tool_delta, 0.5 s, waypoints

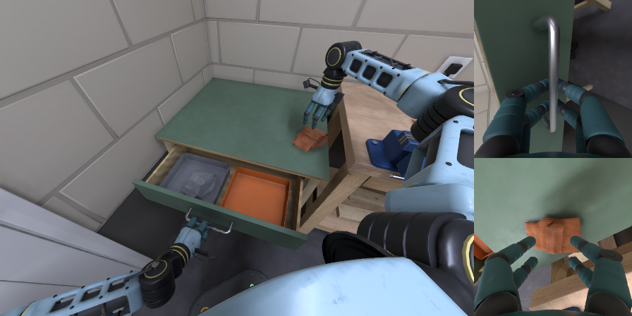R 303 379 528, -1 100 -1, 75 1 66, 50, tips 18 -33 131, 19 33 131, -19 33 131, -19 -33 131. L -115 573 199, 26 58 77, -18 81 -55, 0, tips 18 6 131, 19 -6 130, -19 -6 130, -19 6 130. Base. Head -24 49. Camera 626, 0 75 66, 100 0 0

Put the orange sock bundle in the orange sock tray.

R490520499499500501499t500500500i500499500m500500500r500500500 L499499499500500500500t500493496i500511495m500511494r500489494
